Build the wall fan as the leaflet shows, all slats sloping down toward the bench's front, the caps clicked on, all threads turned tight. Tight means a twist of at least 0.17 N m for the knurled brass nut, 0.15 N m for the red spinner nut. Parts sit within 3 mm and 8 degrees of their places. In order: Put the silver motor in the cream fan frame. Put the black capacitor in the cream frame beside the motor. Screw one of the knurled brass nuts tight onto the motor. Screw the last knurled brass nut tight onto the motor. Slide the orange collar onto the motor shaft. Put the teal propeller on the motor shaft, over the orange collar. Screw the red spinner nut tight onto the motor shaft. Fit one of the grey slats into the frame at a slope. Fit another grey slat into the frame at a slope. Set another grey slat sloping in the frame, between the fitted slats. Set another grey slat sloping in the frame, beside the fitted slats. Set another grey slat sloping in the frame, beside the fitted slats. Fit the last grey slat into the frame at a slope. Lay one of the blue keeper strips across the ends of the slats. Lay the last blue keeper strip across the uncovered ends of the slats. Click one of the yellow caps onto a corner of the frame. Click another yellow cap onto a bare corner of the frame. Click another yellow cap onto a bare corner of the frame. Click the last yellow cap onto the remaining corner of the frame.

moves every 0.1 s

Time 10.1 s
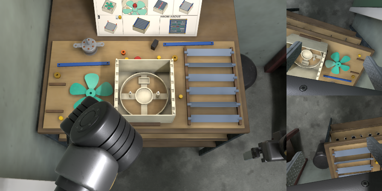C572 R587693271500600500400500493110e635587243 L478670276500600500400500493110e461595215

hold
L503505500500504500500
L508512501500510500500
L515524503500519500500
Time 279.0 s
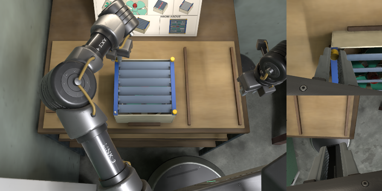C572 R581699319500600500597500526022e642617330 L479725359500600499597500474014e460640301

hold
hold
L500497500500500500510
L500497500500500500508
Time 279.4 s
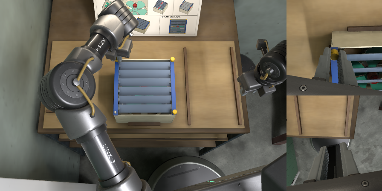C572 R581699319500600500597500526022e642617330 L479725359500600500597500474018e460640301

hold
hold
hold
hold
hold
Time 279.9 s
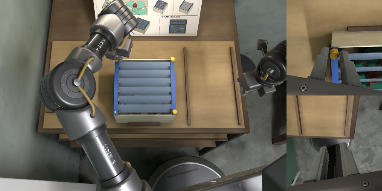C572 R581699319500600500597500526022e642617330 L479725359500600500597500474022e460640301

hold
hold
L501492500500499500500
L504483500500497500500
L515475501500489500500
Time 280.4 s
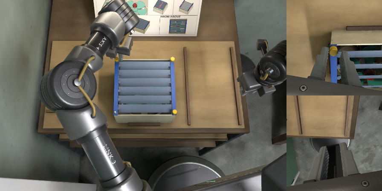C572 R581699319500600500597500526022e642617330 L480720359500600500597500477022e461638301

L527474502500479500500e521483503
L538481503500471501500e527484505
L543490503500467500500e529488508
L543496503500467500500e527496510
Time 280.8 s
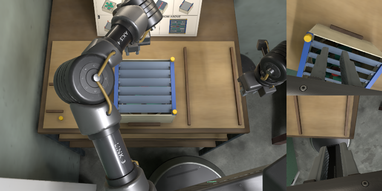C572 R582699319500600500597500526022e642616330 L495714360500600500598500518022e470633302

L540497503500468500500e526497509
L531498503500475500500e521498506
L520498502500484499500e514497503
L510499501500492499500
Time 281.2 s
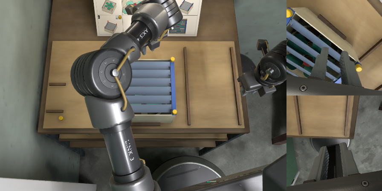C572 R582699319500600500597500526022e642616330 L507713361500600500588500548022e479632305

L503499500500497500500
hold
hold
hold
L500500499 B500500503
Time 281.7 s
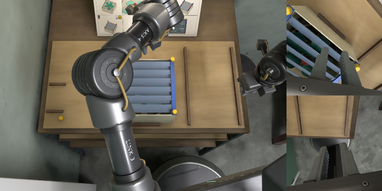C572 R581699319500600500597500526022e642616330 L507713361500600500587500549022e480631305

B498500514
B496500529
L498500499 B494500545
R497499498 L497500498 B492500557
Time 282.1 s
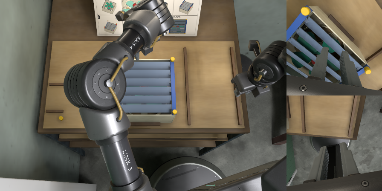C572 R575699319500600500594500533022e635616334 L497713355500600500584500555022e475631297

L497500498 B491499566
B490499571
L500499499 B490499573
B490499572
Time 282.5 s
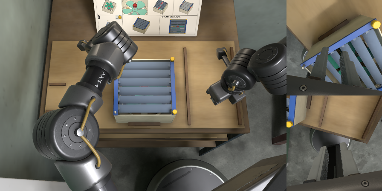C572 R557699313500600500586500552022e612616340 L473713332500600500571500571022e463631271

B491499567
R500500500 B492500558
B493500546
B495500535
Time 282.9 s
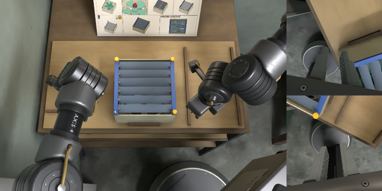C572 R543699305500600500575500566022e593616342 L457713310500600500557500582022e458631248

R502500501 L502500502 B498500520
hold
R501501502 L501501503
L501500502
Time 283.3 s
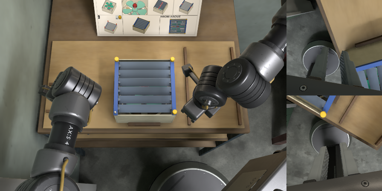C572 R540699304500600500573500569022e589616342 L455713306500600500554500584022e458631244

R501500500
hold
hold
hold
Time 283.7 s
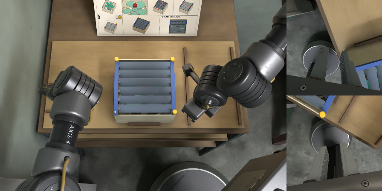C572 R541699304500600500573500569022e589616343 L455713306500600500554500584022e458631244

hold
L492507502500506500506
L482514504500513500500
L470524506500521500500
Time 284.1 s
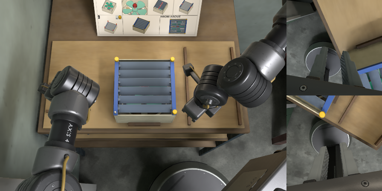C572 R541699304500600500573500568022e589616343 L452715307500600500561500579028e457633245

L461531509500527500500
L457535510500530500500e496531515
L456536510500531500500e496539517
L460538509501529500500e497545519
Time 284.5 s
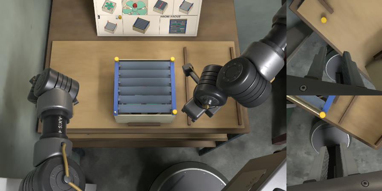C572 R541699304500600500573500568022e589616343 L435729310500600499587500549028e456645251

L466539508501525501500e501546519
L479534504500516501500e501536513
L490526502500507501500
L497513501
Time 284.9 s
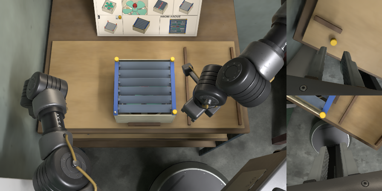C572 R541699304500600500573500568022e589616343 L426742312500600499597500526028e457660257

hold
hold
hold
hold
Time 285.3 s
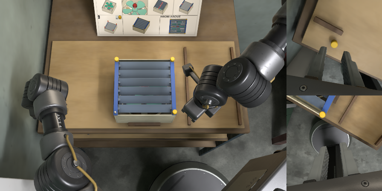C572 R541699304500600500573500568022e589616343 L425744312500600500597500526028e457661257

L500508500
L501517500e497516501
L501523500
L500522500
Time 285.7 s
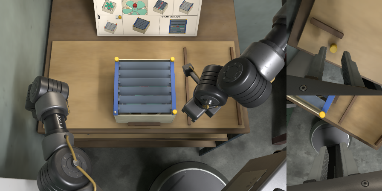C572 R541699304500600500573500568022e589617343 L426750312500600500597500526028e456666258

L499519500
L500516500
L500509499
L500503500
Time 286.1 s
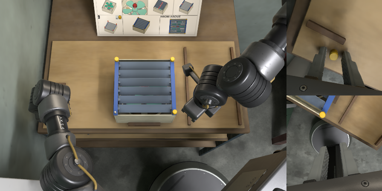C572 R541699304500600500573500568022e589617343 L425756312500600500597500526028e456670259

hold
L500500500500500500472
hold
hold
hold
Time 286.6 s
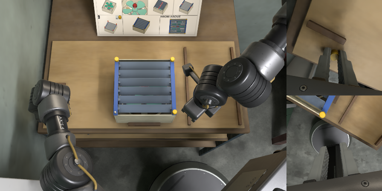C572 R541699304500600500573500568022e589617343 L425756312500600500597500526014e456670259

hold
hold
L504489500500501500500
L509478499
L523469498500503500500
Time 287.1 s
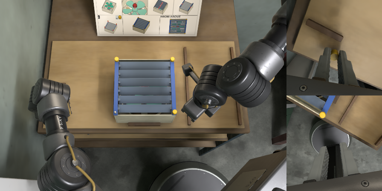C572 R541699304500600500573500568022e589617343 L427752312499600500597501525014e455666257

L538468497500505499500
L546466497500507499500
L549466497500507499500
L549467497500507500500
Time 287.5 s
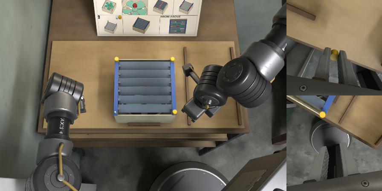C572 R541699304500600500573500568022e589617343 L441740311500600500598500518014e453653252

L549468498499507500500e511468496
L549468497499507499500e515467499
L550467497499507499500
L549468497500506499500e518471499
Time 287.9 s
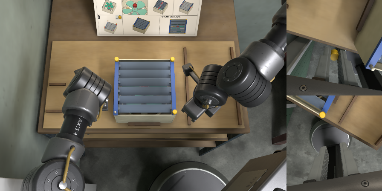C572 R541699304500600500573500568022e589616343 L463725311500600500600500507014e458640250

L546471497500506499500e522471501
L534481498499505500500
L522492499499503500500
L510499500
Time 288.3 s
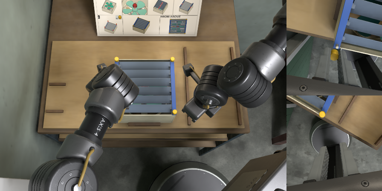C572 R541699304500600500573500568022e589617343 L478717310499600500600501501014e465632251

L503500500500501499500
hold
L500500499
hold
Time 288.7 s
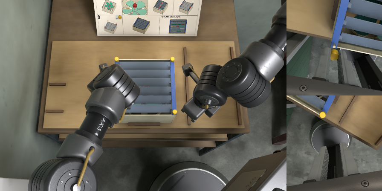C572 R541699304500600500573500568022e589616343 L479717310500600500600500500014e465632251

L500503500
L500508500
L499513500
L499513500
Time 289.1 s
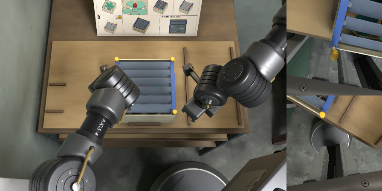C572 R541699304500600500573500568022e589616343 L479720310500600500600500500014e464634251

L500511500
L501509500
L500508500
L500508500
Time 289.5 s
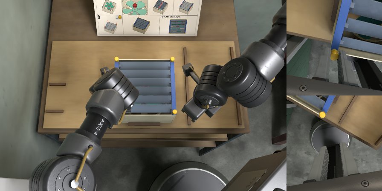C572 R541699304500600500573500568022e589616343 L479724310500600500600500500014e463636252

L500509500
L500508500
L500507500
hold
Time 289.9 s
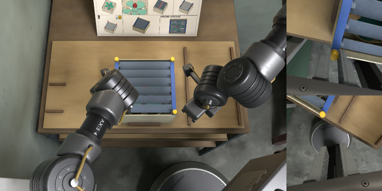C572 R541699304500600500573500568022e589616343 L479725310500600500600500500014e462638253

hold
hold
L500502500
L500498500
hold
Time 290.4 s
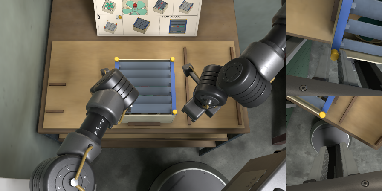C572 R541699304500600500573500568022e589617343 L479725310500600500600500500014e463637253

hold
hold
L501497499500500500510
L501497499500500500508
hold
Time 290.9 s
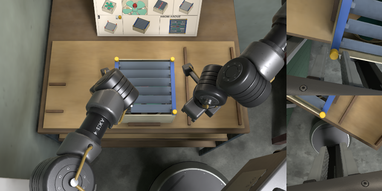C572 R541699304500600500573500568022e589616343 L479725310500600500600500500024e463637252

L500500500
hold
hold
hold
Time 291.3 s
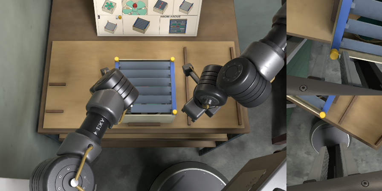C572 R541699304500600500573500568022e589616343 L479725310500600500600500500022e463637253

hold
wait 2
R502492503 L499490500
R506485508500500500540 L496479499
R515489521500500500540e530494502 L484469497
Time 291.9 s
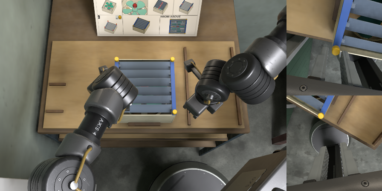C572 R542696306500600500573500568029e592615343 L477719310500600500600500500022e463635252

R524498533500500500540e540497506 L472467494500500500540
R529504541500500500540e545504511 L458477492500500500540
R530506543500500500529e544505509 L449490492500500500540
R528507543e542507507 L445499491500500500540
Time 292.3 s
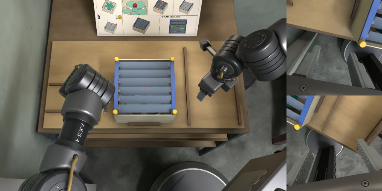C572 R554697323500600499573501568079e609616346 L460711307500600500600500500056e460630245

R526506539e537505504 L448501491500500500531
R521505530e527502500 L463505493
R515503520e517500498 L479508496
R507502510 L491507498
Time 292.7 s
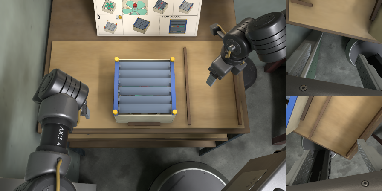C572 R561699334500600499573501568079e622618347 L447714304501600500600499500080e456632243

R502500503
hold
hold
hold
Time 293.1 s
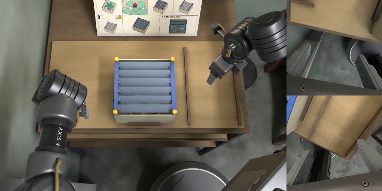C572 R561699334500600500573500568079e622618347 L446714304500600500600500500080e456632242

hold
hold
hold
R500500500
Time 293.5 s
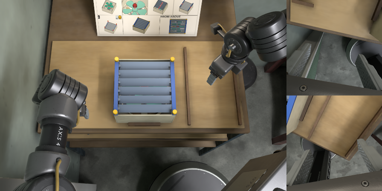C572 R561699334500600500573500568079e622618347 L446714304500600500600500500080e456632242

hold
hold
hold
hold
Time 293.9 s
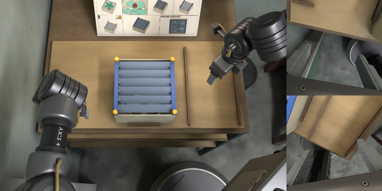C572 R561699335500600500573500568079e622618347 L446714304500600500600500500080e456632242

done
